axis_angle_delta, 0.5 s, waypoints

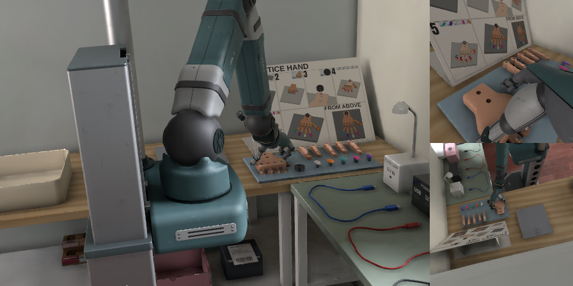R 333 473 38, -19 52 -84, 94 35 0, 95, tips 15 -8 124, 21 101 126, 4 102 125. Base. Camera -39 -938 591, 14 94 -32, 98 -17 -6

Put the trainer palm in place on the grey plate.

position: 0.0 -0.1 -1.6; rotation: 0.20 0.74 0.64 0.1; gripper: 9.5; thumb: 0.0 0.0 0.0; index: 0.0 0.1 0.0; middle: 0.0 0.0 0.0
base: 0.0 0.0 0.0
